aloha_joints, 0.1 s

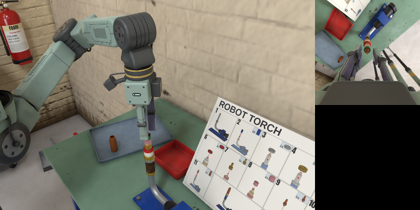R joints -11 114 64 116 57 100 133, 436 -305 275, 0 0 -100, -92 -40 0, 31. Torso joints 617. Base. Camera -3 -650 673, 71 49 -51, 53 -84 -7
[-0.186, 1.987, 1.122, 2.017, 0.995, 1.751, 2.322, 0.26, 0.617, 0.000, 0.000, 0.000]

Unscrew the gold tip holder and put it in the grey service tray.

[-0.189, 1.959, 1.157, 2.060, 1.031, 1.719, 2.310, 0.24, 0.617, 0.000, 0.000, 0.000]
